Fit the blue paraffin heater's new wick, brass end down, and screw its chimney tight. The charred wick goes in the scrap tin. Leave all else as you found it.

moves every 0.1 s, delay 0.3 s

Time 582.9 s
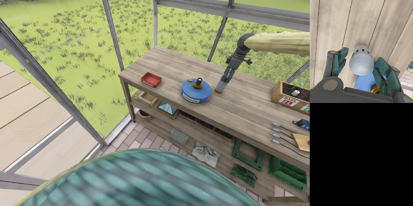C552 R627629413500600500444500417078e640530301

R452496495e487487506
R443507494499500500489e483491511
R439510494e480493514
R442509494500500500496e479492513
R448508494e480494512
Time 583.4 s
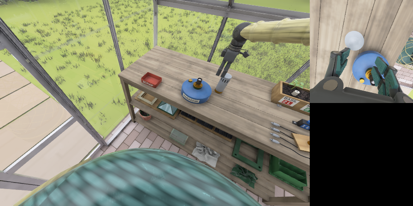C552 R607621411500600500444500417067e634522302

R458506495e484497510
R471505497e489499508
R483503498
R492501499
hold
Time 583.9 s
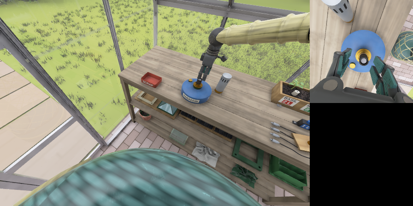C552 R580626409501600500444501417062e625518308

hold
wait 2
R501505499500500500491
R502512499500500500484
R502518499
R501521499
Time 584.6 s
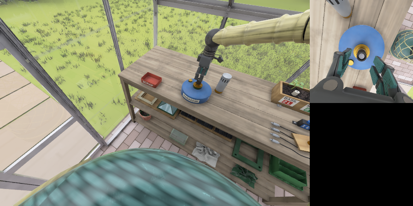C552 R579626409500600500444500417063e624519309

R500518500
R500513500e501509504
Re502505501
hold
R500499500
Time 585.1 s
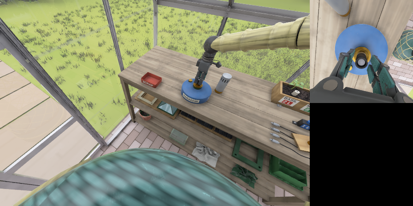C552 R580635409500600500444500417047e624523311

R499500500500500500479
hold
hold
hold
hold
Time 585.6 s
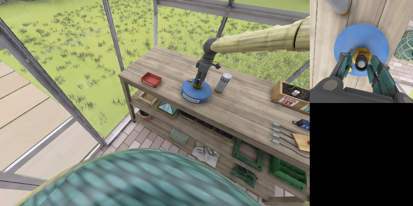C552 R580636408500600500444500417028e624524311

hold
R500490500
R500480500
R499468499500500500497e501486492
R497463500e500484492
R487468505e491486499
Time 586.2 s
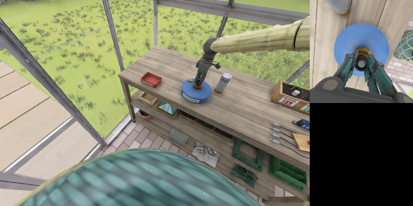C552 R580634408500600500444500417028e624521310

R473480510e481493509
R458496516e471502520
R449508520e464509527
R444515521e459514530
R442516521e457517529
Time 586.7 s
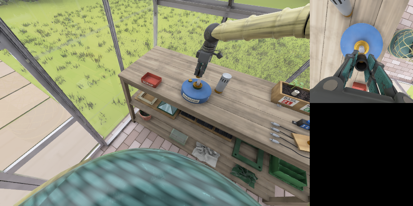C552 R572619412500600500444500417027e617516312

R441514521e456518527
R442515520e455519525
R442515521e452521524
R442515521500499500500e451524522
R441514521e449526520
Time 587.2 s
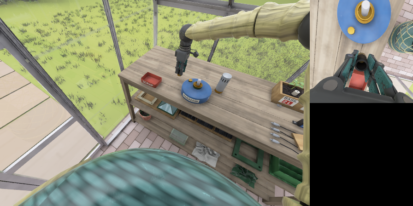C552 R541626424500600500444500417027e593525327

R442514521501500500500e448528517
R448514519e452528513
R457512517
R469508513
R480505508
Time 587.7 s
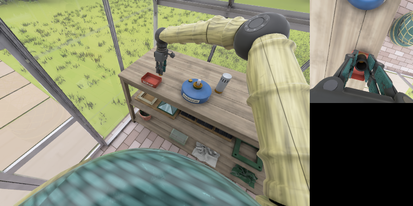C552 R510634435500600499445499417027e566541338

R490502503
R497500501
hold
hold
R501500499
